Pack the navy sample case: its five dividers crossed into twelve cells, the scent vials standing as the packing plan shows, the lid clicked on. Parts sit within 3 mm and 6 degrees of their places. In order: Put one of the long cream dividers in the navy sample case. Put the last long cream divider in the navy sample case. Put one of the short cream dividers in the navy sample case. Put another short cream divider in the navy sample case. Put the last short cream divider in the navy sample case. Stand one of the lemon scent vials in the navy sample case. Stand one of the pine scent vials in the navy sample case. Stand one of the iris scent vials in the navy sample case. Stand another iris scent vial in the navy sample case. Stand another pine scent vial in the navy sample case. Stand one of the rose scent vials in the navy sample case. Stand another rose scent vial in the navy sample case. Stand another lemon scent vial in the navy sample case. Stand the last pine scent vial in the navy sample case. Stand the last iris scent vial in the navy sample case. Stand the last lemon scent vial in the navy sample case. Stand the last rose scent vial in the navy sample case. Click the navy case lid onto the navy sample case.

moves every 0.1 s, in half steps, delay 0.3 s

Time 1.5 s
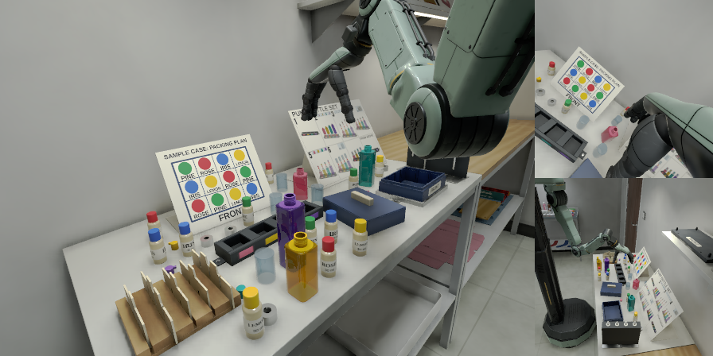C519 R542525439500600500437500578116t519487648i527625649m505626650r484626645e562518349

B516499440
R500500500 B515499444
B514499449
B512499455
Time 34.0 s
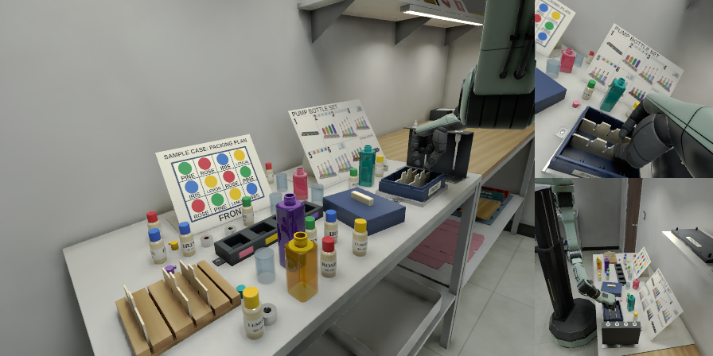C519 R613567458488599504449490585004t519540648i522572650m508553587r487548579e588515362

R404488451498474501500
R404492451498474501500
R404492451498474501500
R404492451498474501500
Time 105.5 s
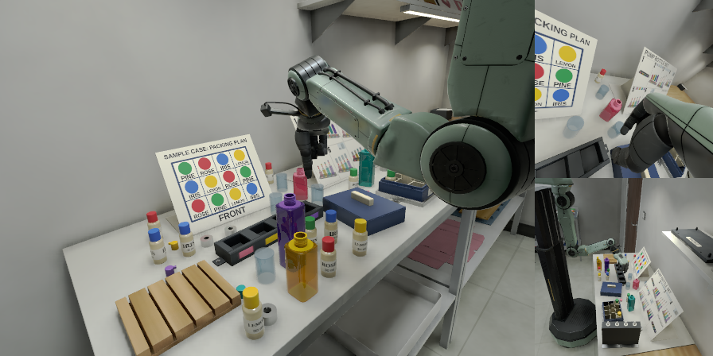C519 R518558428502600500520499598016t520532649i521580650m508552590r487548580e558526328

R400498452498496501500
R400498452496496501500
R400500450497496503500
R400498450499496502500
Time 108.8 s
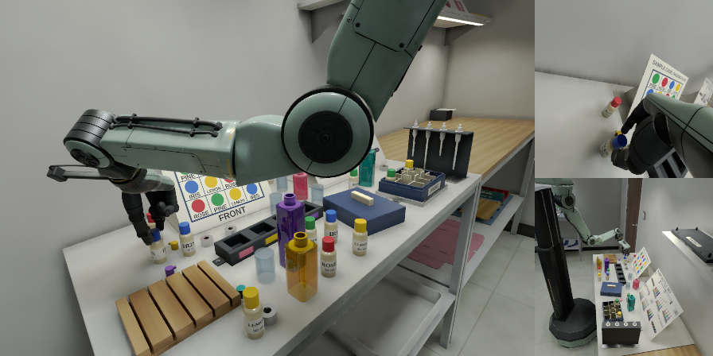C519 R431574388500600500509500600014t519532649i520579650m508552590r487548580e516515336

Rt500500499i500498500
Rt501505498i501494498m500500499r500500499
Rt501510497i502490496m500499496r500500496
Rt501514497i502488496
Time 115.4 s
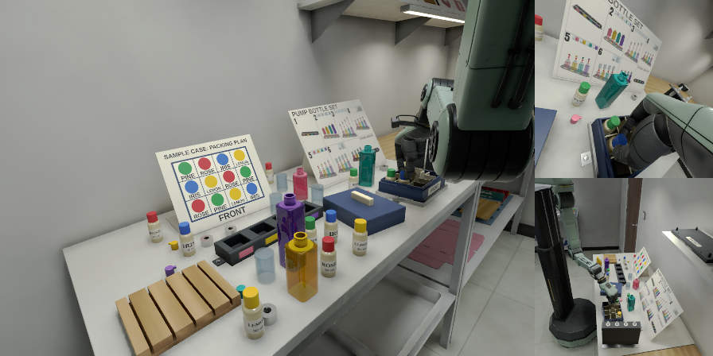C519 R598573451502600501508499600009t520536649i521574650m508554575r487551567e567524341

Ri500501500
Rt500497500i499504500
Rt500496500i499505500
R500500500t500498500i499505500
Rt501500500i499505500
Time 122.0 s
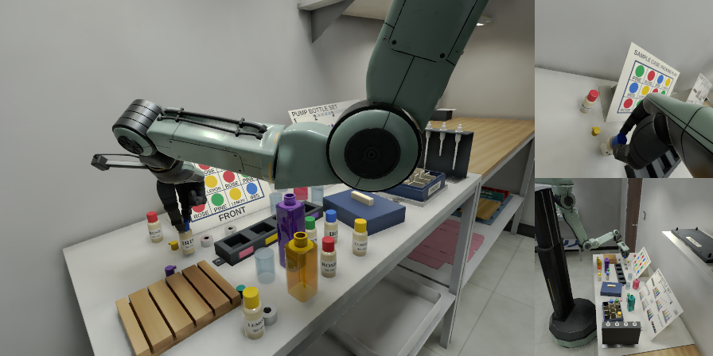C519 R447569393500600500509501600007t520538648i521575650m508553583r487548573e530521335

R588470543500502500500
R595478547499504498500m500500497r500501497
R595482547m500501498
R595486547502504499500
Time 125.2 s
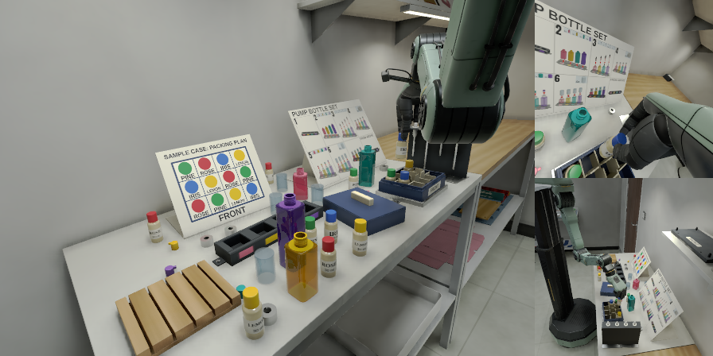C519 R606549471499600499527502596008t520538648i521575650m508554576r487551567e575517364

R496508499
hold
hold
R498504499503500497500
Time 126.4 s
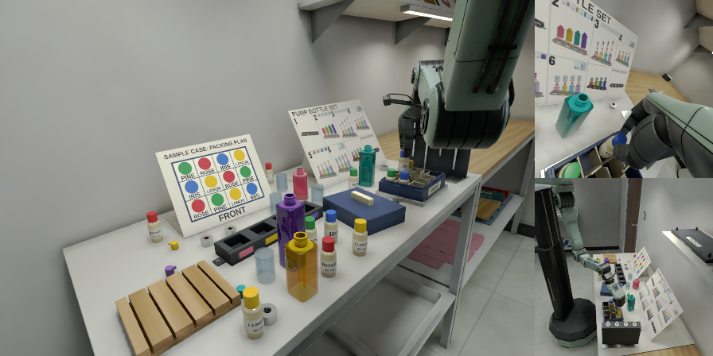C519 R607566471501600502528498596008t520538648i521575650m508554576r487551567e573519360

R500524500
R500514500
hold
hold
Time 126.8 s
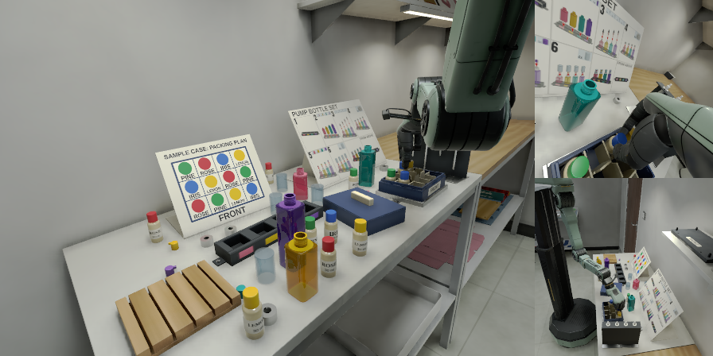C519 R607573471501600502528498596008t520538648i521575650m508554576r487551567e573519359

Rt501506499i501493498
Rt500499500i500499500
Ri500501500
hold
Rt501500500i500501500
Rt500499500i500501500
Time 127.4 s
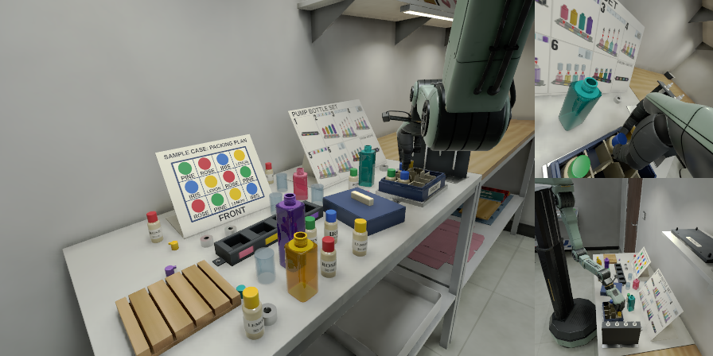C519 R607573471501600502528497596010t520536649i521576650m508554576r487551567e573519359

Rt500496500i499504500
hold
Rt500498500i500502500m500500502r500499503
Rt500499500m500498508r500499506
R500488500m500498509r500499506
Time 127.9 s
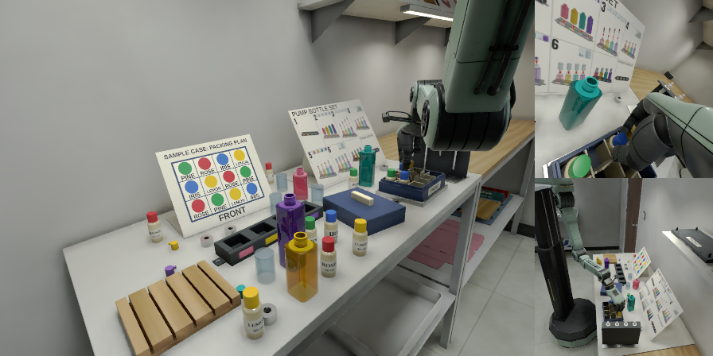C519 R607573471501600502528498596015t520533649i520580650m508554576r487551567e573519359

R500470500m500498506r500499507
R491458497499500498500i499500500m500499504r500499506
R475456493499498496500m500500503r500499505
R449458484498494492500m500501504
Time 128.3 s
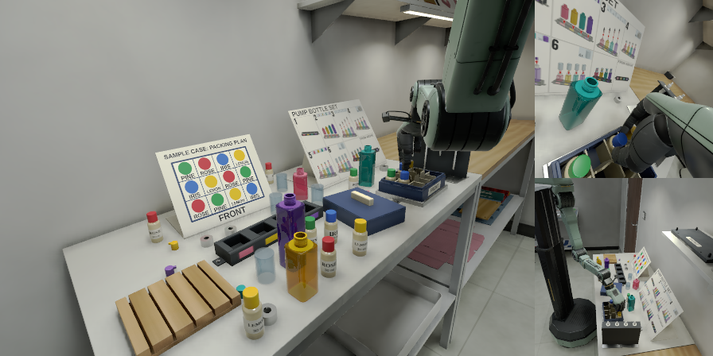C519 R607570471501600502528498596015t520533649i521581650m508552584r487550575e573519359

R424458477496490487500m500501502
R408460471494490485500m500501502
R400464471493488483500
R397480483493488483500
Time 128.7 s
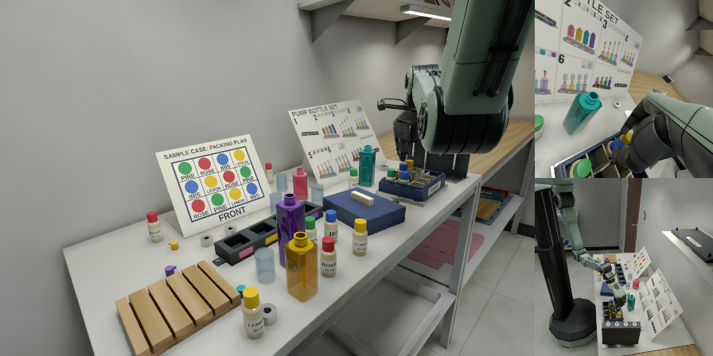C519 R599562469506600501525497597015t520532649i520581650m508552588r487549579e568521355

R396502502494488485500
R407520517494488485500
R425532522496490487500
R451536517498492492500
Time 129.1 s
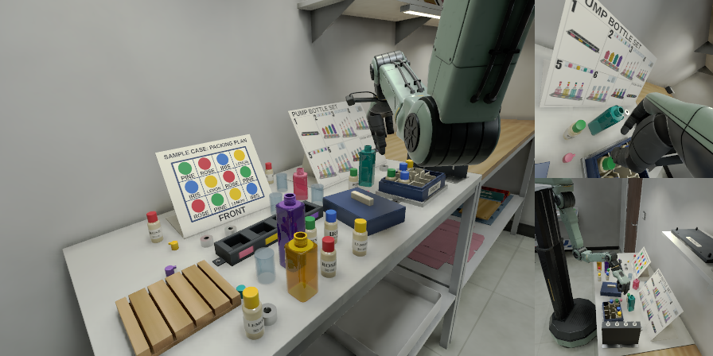C519 R578555464519598499516498599015t520532649i520581650m508552589r487549579e561522352

R483536507
R501528502
R504512499
hold
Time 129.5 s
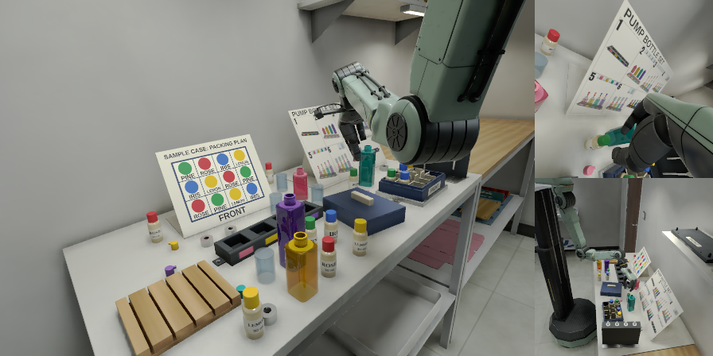C519 R564562468528596497509500600015t520532649i520581650m508552589r487549579e557521354

R500500500
hold
R499506502t500497500i500502499
R496516507
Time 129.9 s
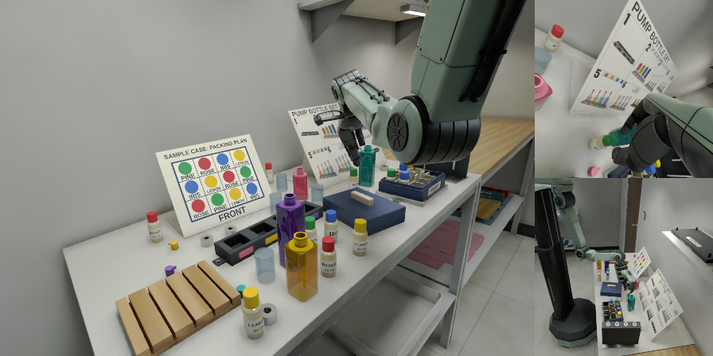C519 R565565468527596498509500600015t520532649i520581650m508552589r487549579e558522354

R494524508i500502500
R496528507499500498500
R500526506
R504524501
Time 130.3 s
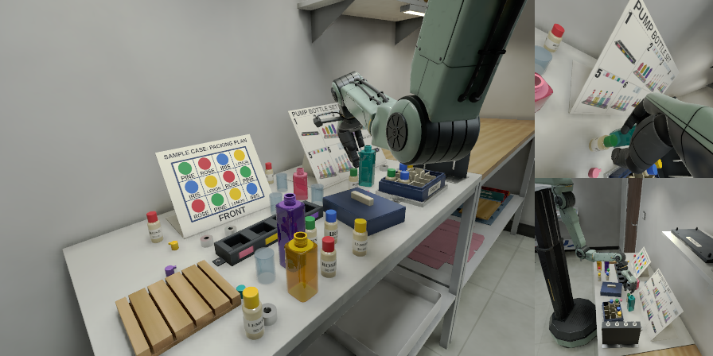C519 R564568469527596497509500600019t520530649i520583650m508552589r487549579e557521355

R506518498
hold
hold
R500500500
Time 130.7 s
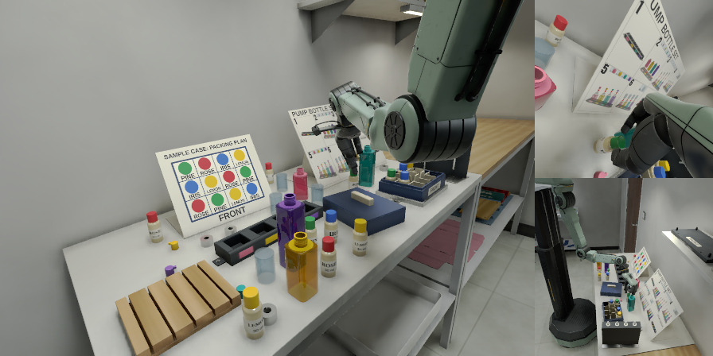C519 R565573469528596497509500600020t520530649i520583650m508552589r487549579e557521355

hold
Rt500504500i500496500
Rt500505500i500495500
Rt500505500i501494500
Rt500504500i501494500
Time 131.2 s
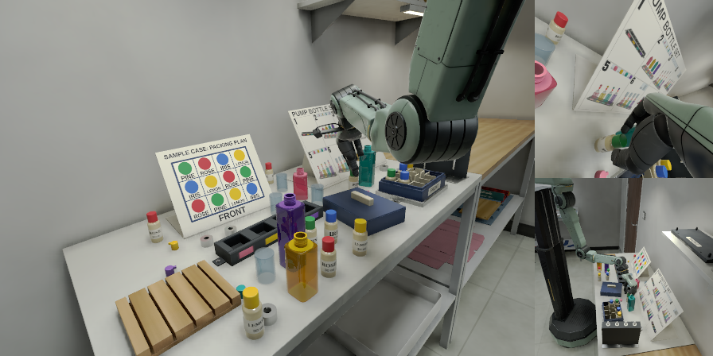C519 R565574469528596497509500600017t520531649i520581650m508552589r487549579e558521355

Rt500504500i501495500
Ri500494500
Rt500502499i500496499
Rt500507498i501492497m500500497r500500498
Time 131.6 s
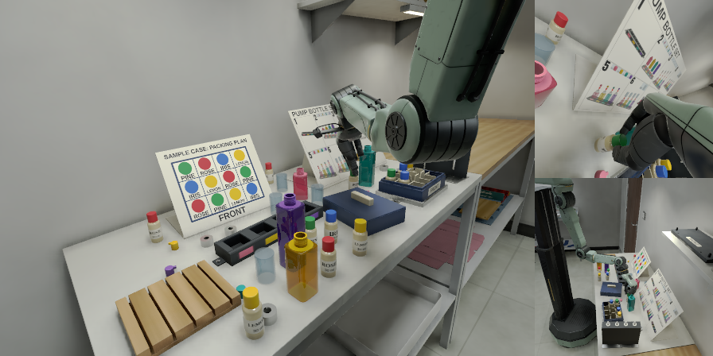C519 R565574469528596497509500600009t520536649i521576651m508552589r487549579e558521355

Rt501512497i502488496m500499496r500500496
Rt501513497
R500490500i502489497m500500496r500500497
R500472500m500500496r500500497
R505454496m500500496r500500497
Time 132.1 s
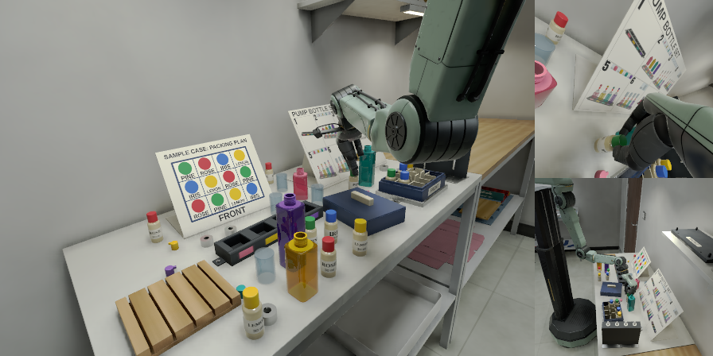C519 R565574469528596497509500600008t519536649i521574650m508552586r487549576e558521355

R517440489500502500500m500500496r500501497
R537432483500506500500m500500496r500501497
R555430482498508501500
R569434488498508501500t502513497m500501497r500501497
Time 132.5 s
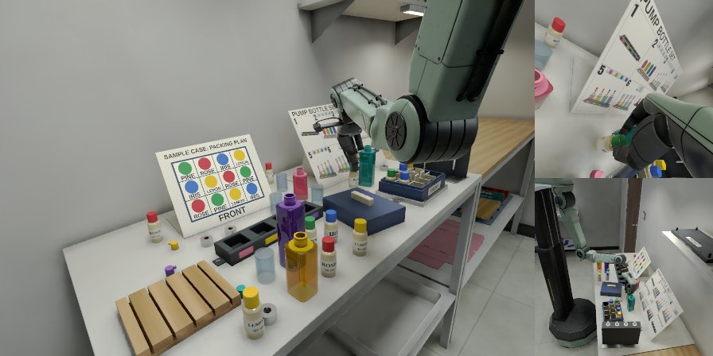C519 R567564468528596498510500600008t519536649i522574650m508552581r487549572e558521354

R579442498498510501500
R587454505498510501500
R593468510499510498500i501488496m500501499r500501499
R596482513499508498500
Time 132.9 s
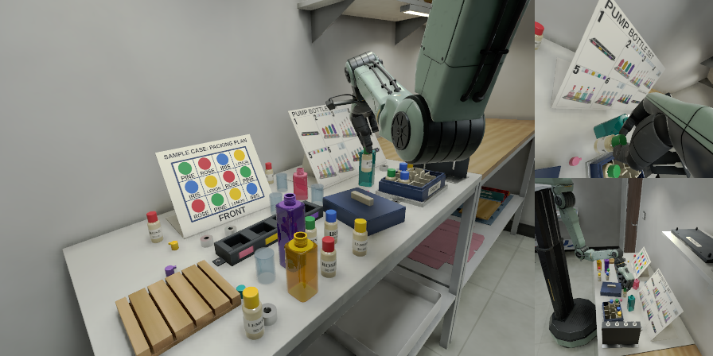C519 R578552465527596496515500599008t519537649i522574650m509553577r487550569e561521356

R598490513500508500500
R598498513500508500500
R595506511501508498500
R578514510501508498500
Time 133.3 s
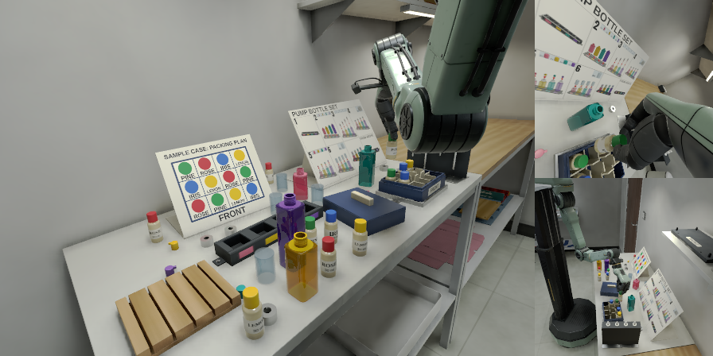C519 R599546468527596494521501598008t519537649i521574650m509554576r487551568e568518362

R554524507
R528532504501502498500
R511538501
R500530500
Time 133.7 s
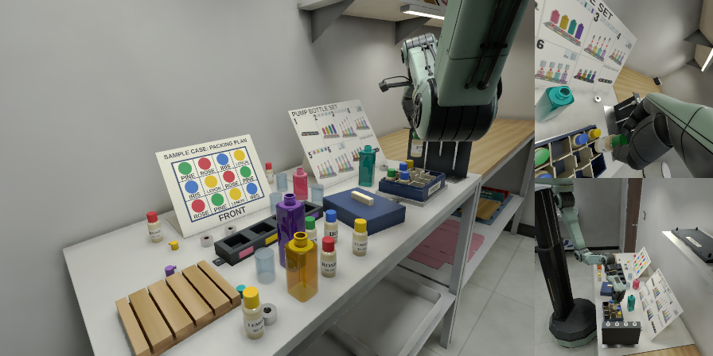C519 R619549470526596492527500596008t519537649i521574650m509554576r487551568e574516366

R498514499500500500500
hold
hold
R498512501499500498500
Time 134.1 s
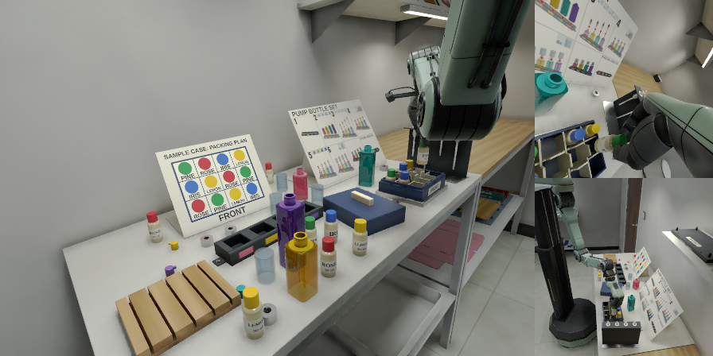C519 R620555471527596492528500596008t519537649i521574650m509554576r487551568e574516365

R499526502499500496500
R499540502
R498550501
R499554498
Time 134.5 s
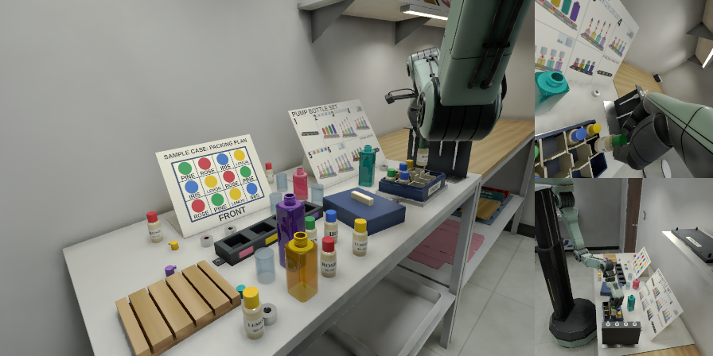C519 R620557471528596491528501596008t519537649i521574650m509554576r487551568e573517365

R499552498
R500542500
R500530500
R500514500
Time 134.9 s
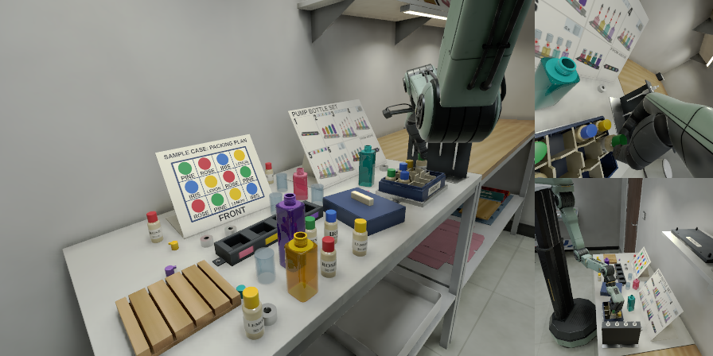C519 R620567471528596491528501596008t519537649i521574650m509554576r487551568e573517364

hold
hold
hold
hold
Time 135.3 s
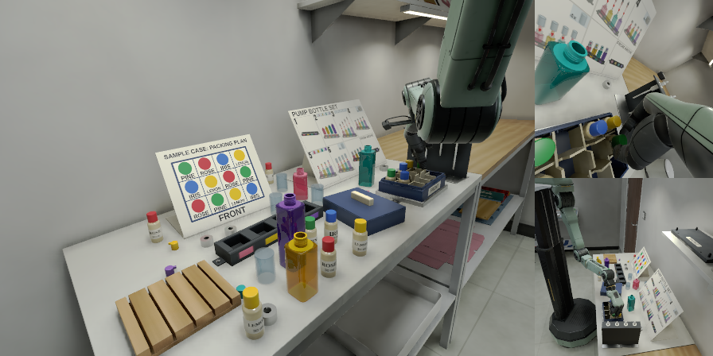C519 R620573471528596491528500596008t519537649i521574650m509554576r487551568e573517364

Rt502506498i501494498
Rt501500500i500499500
Rt500499500i500501500
hold
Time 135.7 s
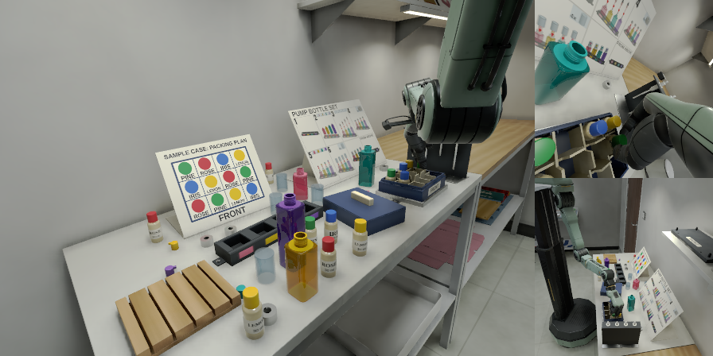C519 R620573471528596492528500596009t519536649i521574650m509554576r487551568e573517364

Rt500499500i500501500
Rt500499500
Rt500496500i499504500
Rt500496500
Rt500496500i500502500
Rt500499500
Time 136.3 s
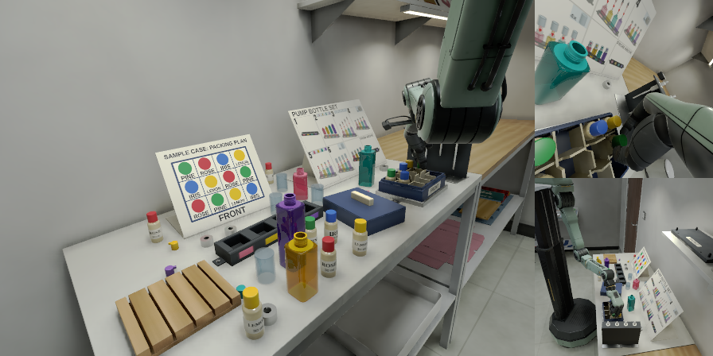C519 R620573471528596492528500596012t519534649i521577650m509554576r487551568e573517364

R500488500
R500468500m500499506r500498505
R486452496500498500500t501501500m500499507r500497508
R465450487500496500500i500501500m500499505r500497508
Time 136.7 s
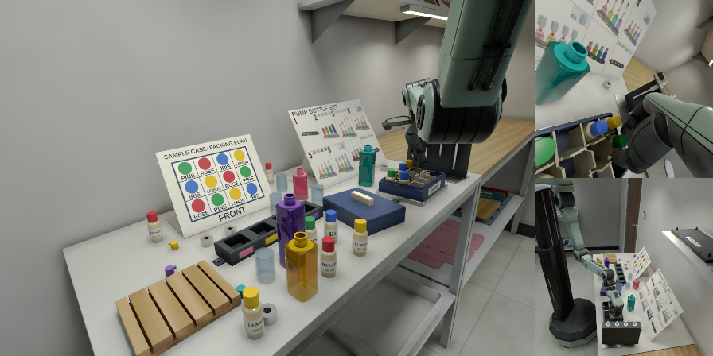C519 R620573471528596491528500596017t519531649i520579650m509554576r487551568e573517364

R439456478500492500500m500498505r500499506
R416464471500486500500m499498505r500500504
R402476466498484501500
R396486466498484501500m500500503
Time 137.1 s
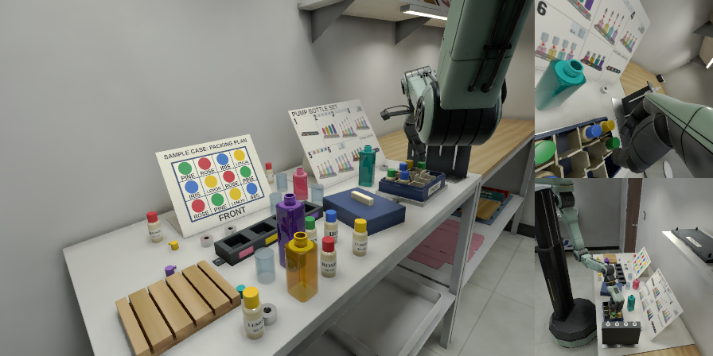C519 R613562468528596493524500597016t520532649i521580650m509552583r487548577e570519360

R394490467498484501500m500501502
R396494464498484501500
R396496464499482502500m500501501
R394496465499482502500m500501501
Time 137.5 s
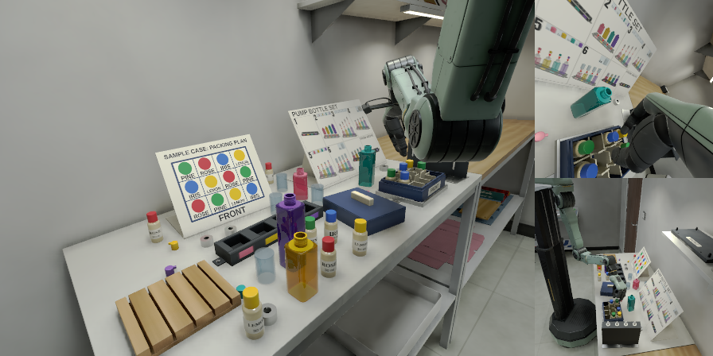C519 R591557461530595497512500599015t520532649i521581650m508551588r487548579e563523350

R394496467501484502500m500501501
R394498465499484502500
R394498465498482501500
R394498467499482502500
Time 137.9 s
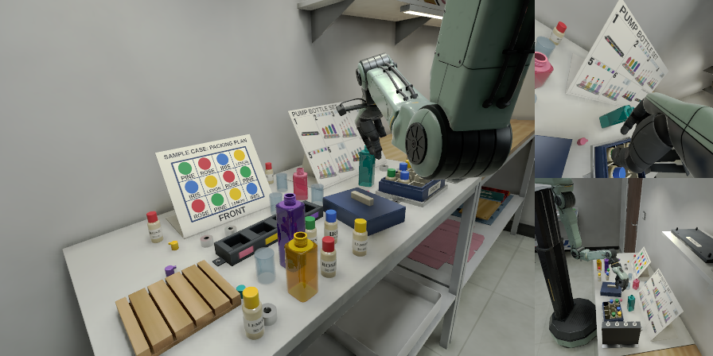C519 R568556453530596501499499600016t520532649i521581650m508552589r487548579e559525340

R394498465499484502500
R394498465499484502500
R394498465499482502500
R396498464499482502500
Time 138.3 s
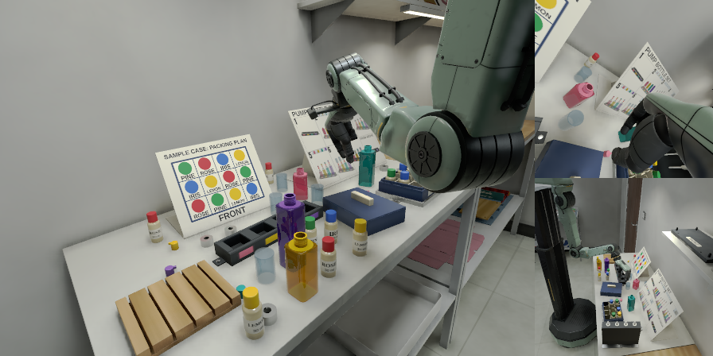C519 R544555446529596504486500599016t520532649i521581650m508552589r487548579e557525335

R394498467499484502500
R394498467499484502500
R394498465499482502500
R396498464499482502500
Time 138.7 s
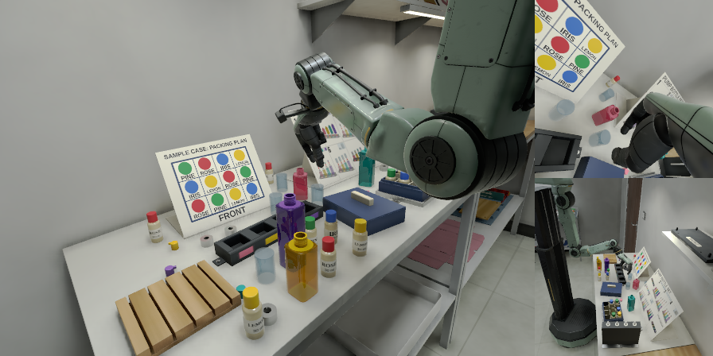C519 R521555438528596508474500597016t520532649i521581650m508552589r487548579e555525333

R394498467498484501500
R394498467499484502500
R396498466499482502500
R396496466501482502500
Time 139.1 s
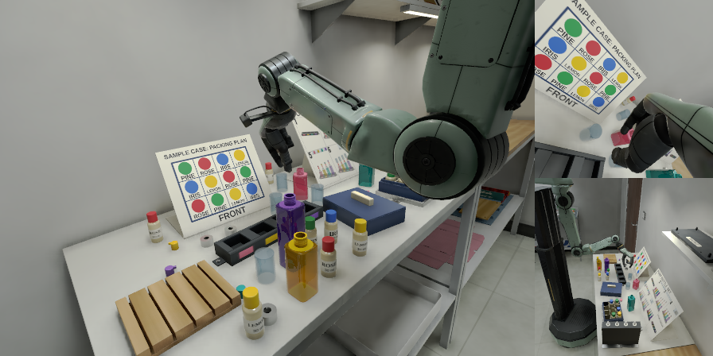C519 R498554430527596511462500592016t520532649i521581650m508552589r487548579e551525336

R394498465501482502500
R394498465499484502500
R394498467499484502500
R397500468499482502500
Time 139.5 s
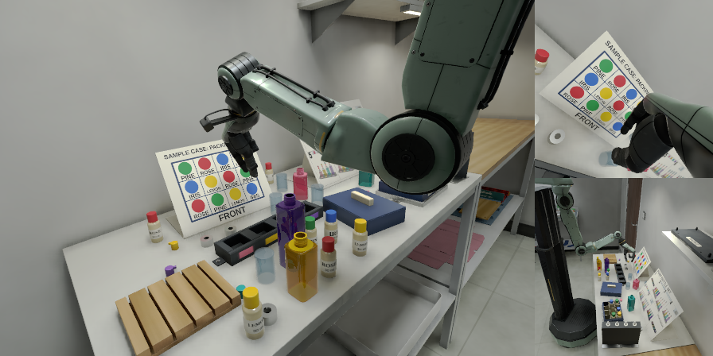C519 R478554424525596514451500587016t520532649i521581650m508552589r487548579e543523339

R397500468498482501500
R395502469498484501500
R394506473499484502500
R395512477499482502500
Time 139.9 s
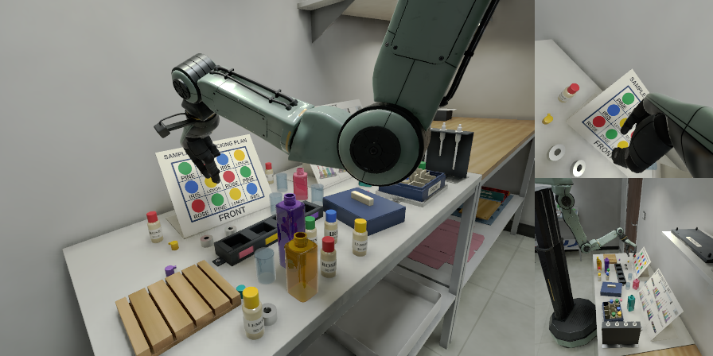C519 R454554416523596517441500580016t520532649i521581650m508552589r487548579e531520342

R403522481501482502500
R417530489501486504500
R444538496499490504500
R476542505
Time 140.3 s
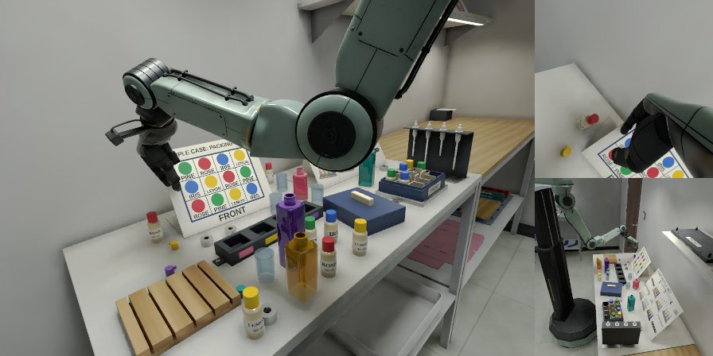C519 R431556411522596519431501572016t520532649i521581650m508552589r487548579e518514345

R498534507
hold
R502504501
hold
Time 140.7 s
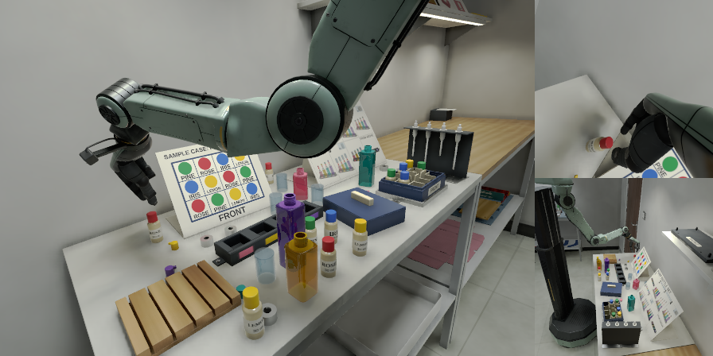C519 R421564410520596520427501568016t520532649i521581650m508552589r487548579e513512346

hold
hold
hold
R502498501
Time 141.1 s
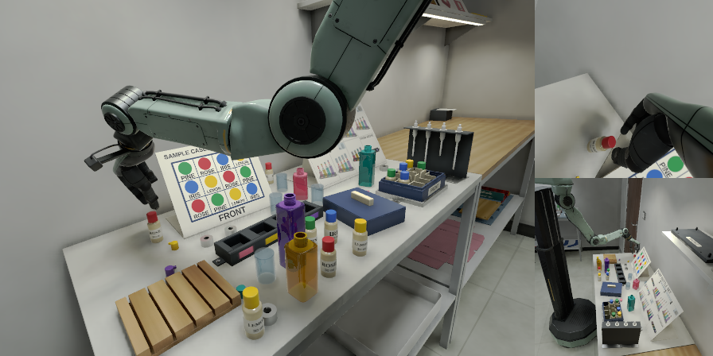C519 R421565410519596520427500568016t520532649i521581650m508552589r487548579e514512346

hold
R501500502
hold
hold
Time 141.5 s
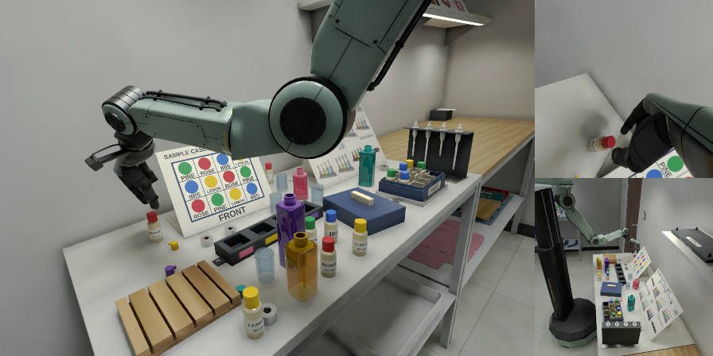C519 R421565411519596520427500568016t520532649i521581650m508552589r487548579e514512346

R495516497500498500500t499498500i499501500
R490534495t500497500i499502500
R495538497
R503532503t500499500
